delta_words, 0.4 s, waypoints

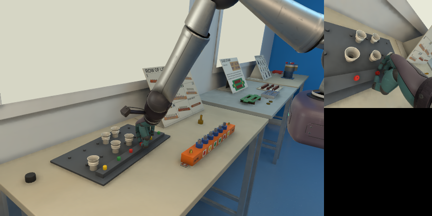R -52 398 801, 0 100 0, -38 0 93, 11, tips 17 28 107, 18 66 107, 6 43 74, -10 40 66, -21 39 60. Base. Camera 418, 2 29 96, 100 -6 0

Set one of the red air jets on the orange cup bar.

R down 3 tipaway 0 close 9t500505500i501492501m499500500r500500500l500500500
